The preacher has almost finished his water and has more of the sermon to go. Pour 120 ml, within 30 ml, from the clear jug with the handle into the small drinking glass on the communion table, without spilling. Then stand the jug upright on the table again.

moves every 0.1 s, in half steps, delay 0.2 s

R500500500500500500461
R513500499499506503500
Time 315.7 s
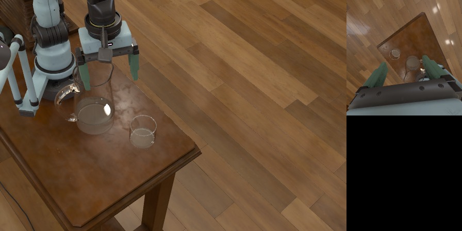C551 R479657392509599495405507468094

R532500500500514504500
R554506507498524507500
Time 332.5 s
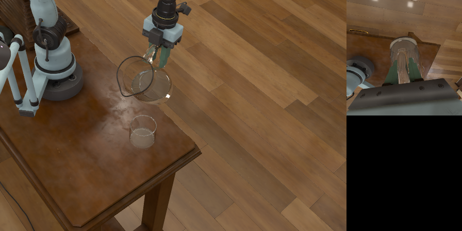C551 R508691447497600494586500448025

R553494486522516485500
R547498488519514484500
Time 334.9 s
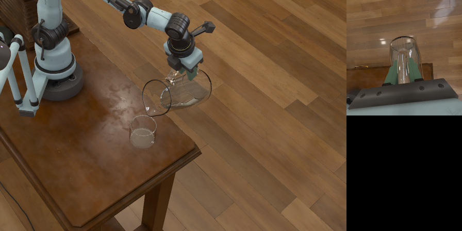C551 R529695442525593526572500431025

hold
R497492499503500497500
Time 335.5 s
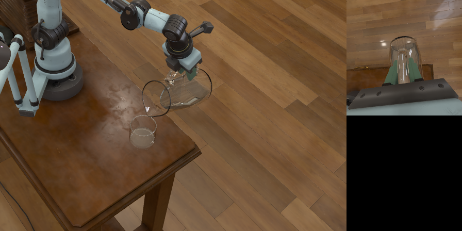C551 R528694442529591530572500431025

R495488493508500493500
R495486493506500493500
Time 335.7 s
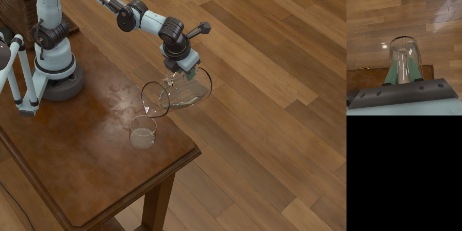C551 R527693441531589533572500431025

R496486495506500493500
R494486496
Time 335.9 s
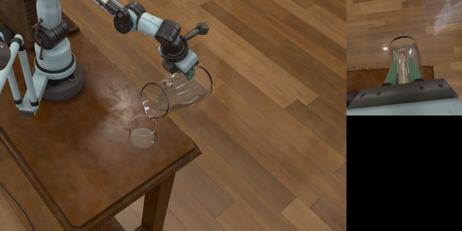C551 R527693440533588535572500431025

R497488497505500496500
R497488497
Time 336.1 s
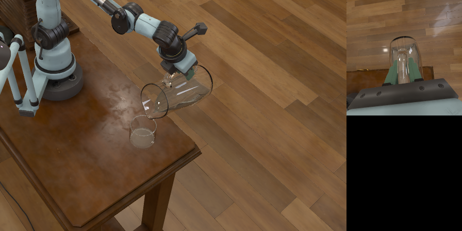C551 R527692440535587536572500431025

R499490496503500497500
R497490499503500497500
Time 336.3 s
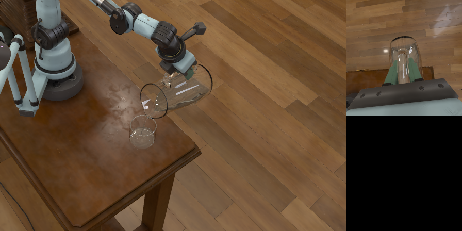C551 R526692440536586537572500431025

R499490498
hold
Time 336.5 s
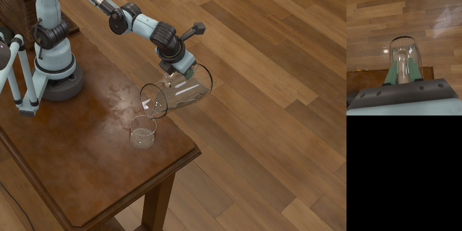C551 R526691440536585538572500431025

R499492496503500497500
R497492499
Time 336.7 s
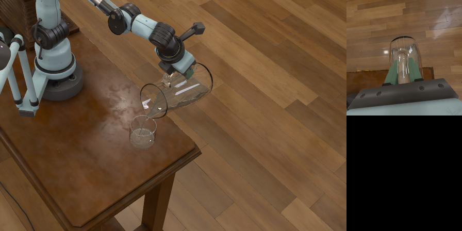C551 R526691440536585538572500431025

R497490499
R497490499502500499500
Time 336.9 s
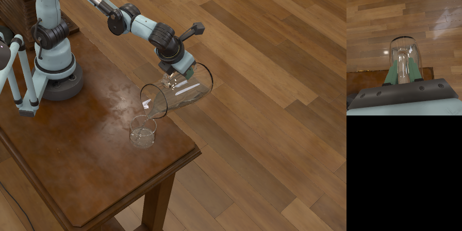C551 R526691439538584539572500431025

hold
R499492498503500497500
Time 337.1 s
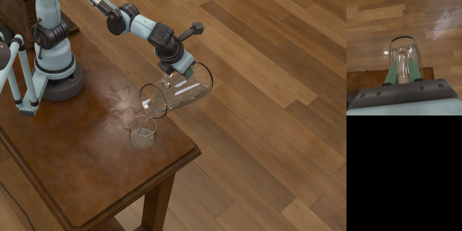C551 R526690439537584539572500431025

R499492498
R499490496503500497500
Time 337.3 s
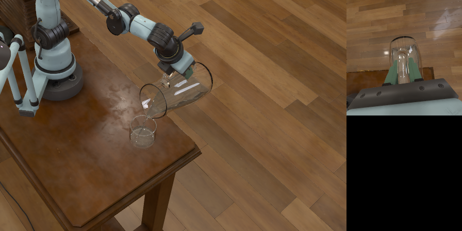C551 R526690439538584539572500431025

hold
hold
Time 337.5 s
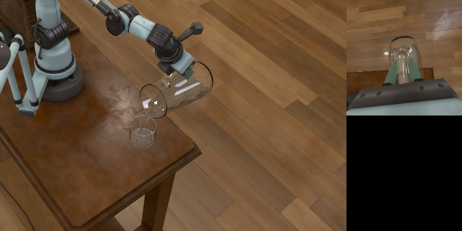C551 R526690439538583540572500431025

R497492499503500497500
R497490499
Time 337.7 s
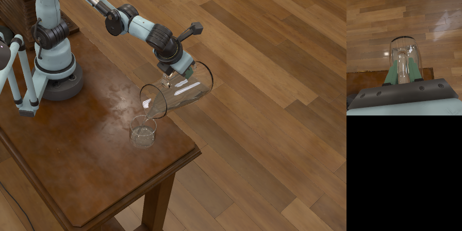C551 R526690439539583540572500431025

R497490497
R499492498502500499500
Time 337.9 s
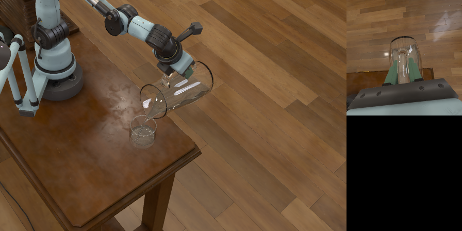C551 R525690439539582541572500431025

hold
hold
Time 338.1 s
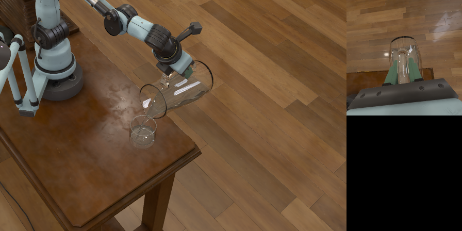C551 R525689439539582541572500431025

hold
hold
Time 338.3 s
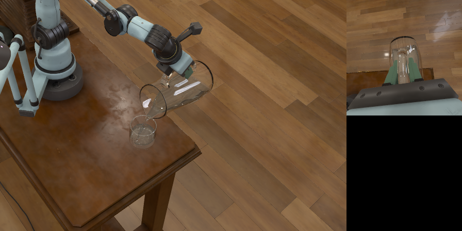C551 R525689439539582541572500431025

hold
hold
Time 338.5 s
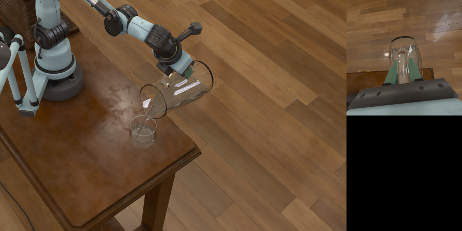C551 R525689439539582541572500431025

R500496500
R501500502498500501500
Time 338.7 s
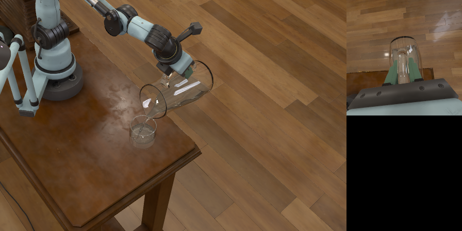C551 R525689439539582541572500431025

R503502503497500503500
hold
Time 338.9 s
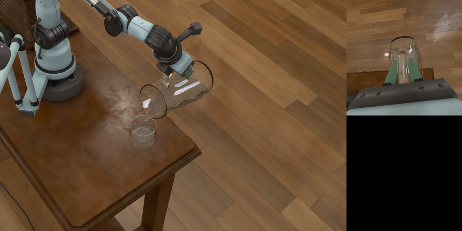C551 R526690439539583540572500431025

R500494500500500500500
hold
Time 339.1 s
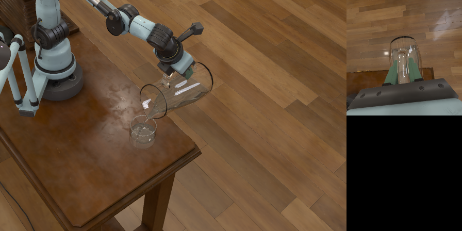C551 R526691439538584539572500431025

hold
hold
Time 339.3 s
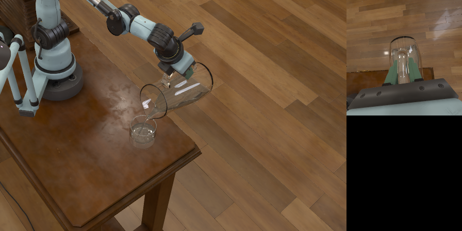C551 R526691439537584539572500431025

hold
hold
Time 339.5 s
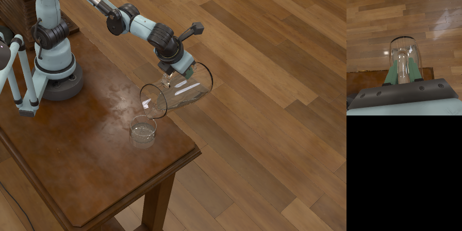C551 R526691439538584539572500431025

hold
hold
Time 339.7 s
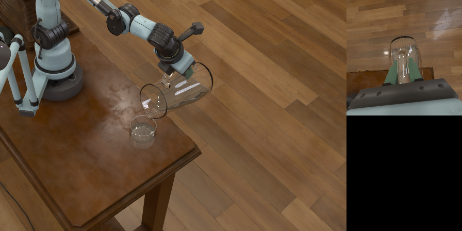C551 R526691439538584539572500431025

hold
hold
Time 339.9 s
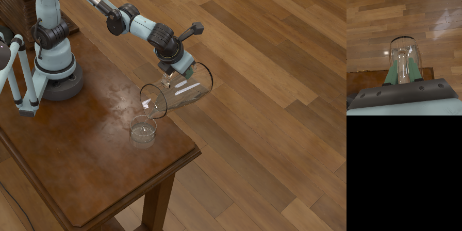C551 R526691439538584539572500431025

hold
hold
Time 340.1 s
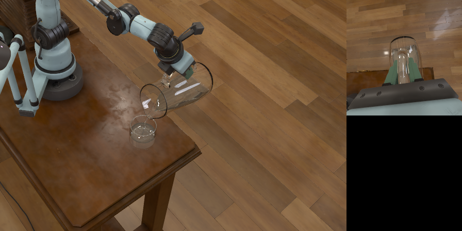C551 R526691439538584539572500431025

hold
hold
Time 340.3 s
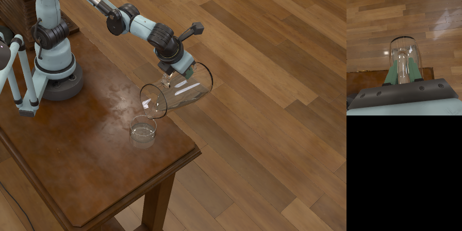C551 R526691439538584539572500431025

hold
hold
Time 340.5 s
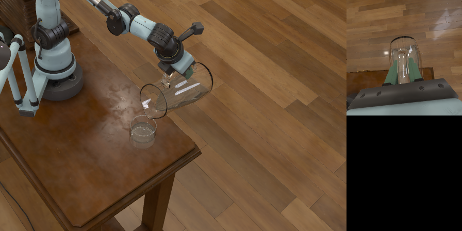C551 R526691439538584539572500431025

hold
hold
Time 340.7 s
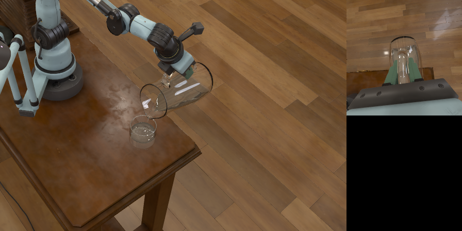C551 R526691439538584539572500431025

hold
hold
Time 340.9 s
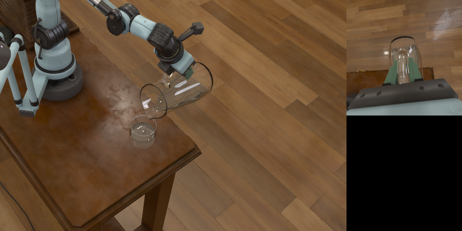C551 R526691439538584539572500431025

hold
hold
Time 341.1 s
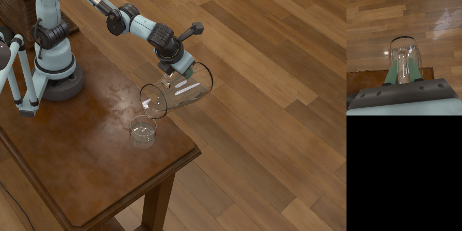C551 R526691439538584539572500431025

hold
hold
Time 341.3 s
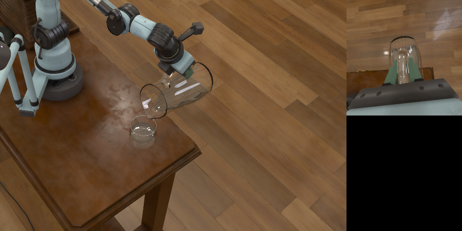C551 R526691439538584539572500431025

hold
hold
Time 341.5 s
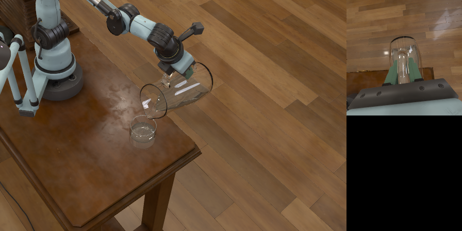C551 R526691439538584539572500431025

hold
hold
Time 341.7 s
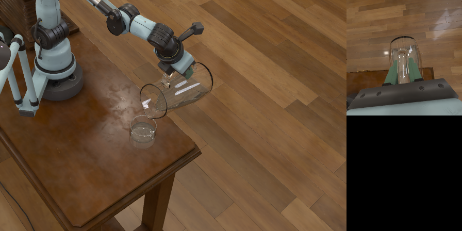C551 R526691439538584539572500431025

hold
hold
